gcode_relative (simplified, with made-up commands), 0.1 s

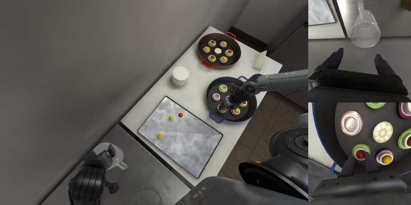R 193 -570 1057, 0 0 -100, -42 -91 0, 34. L 335 144 1291, 42 0 -91, 0 100 0, 94. Base. Head -35 69. Camera 206 -32 1894, 30 -21 -93, -57 -82 0

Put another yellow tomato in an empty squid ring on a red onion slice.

T1 G91 G1 X4.3 Y20.1 Z5.5
